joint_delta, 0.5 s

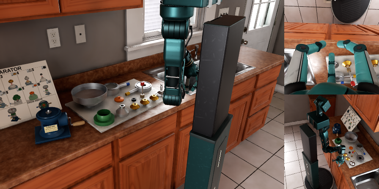R joints 69 3 132 -39 -111 -136, 140 -294 128, -1 0 -100, 71 71 -1, 34, tips 0 -25 153, 22 13 152, -22 13 152. Torso joints 804. Base. Camera -348 895 752, 50 -73 -46, -82 -57 1

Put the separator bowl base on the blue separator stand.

R506501497504503498501t500500500i500500500m500500500 B505500608
